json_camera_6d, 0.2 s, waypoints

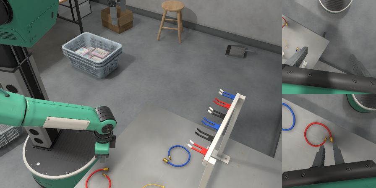R -148 240 912, -12 75 65, -5 -66 75, 22. L -86 -313 937, 1 72 69, 22 -67 71, 110. Camera 1713, -1 -73 -69
{"right": {"position": [-0.148, 0.240, 0.912], "rotation": [-0.992, -0.058, -0.113, -0.047, -0.662, 0.748], "gripper": 0.022}, "left": {"position": [-0.086, -0.313, 0.937], "rotation": [-0.976, -0.145, 0.161, 0.216, -0.674, 0.706], "gripper": 0.110}}

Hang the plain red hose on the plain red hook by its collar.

{"right": {"position": [-0.139, 0.275, 0.946], "rotation": [-0.993, -0.077, -0.091, -0.019, -0.651, 0.759], "gripper": 0.022}, "left": {"position": [-0.087, -0.313, 0.937], "rotation": [-0.976, -0.144, 0.161, 0.216, -0.673, 0.707], "gripper": 0.110}}
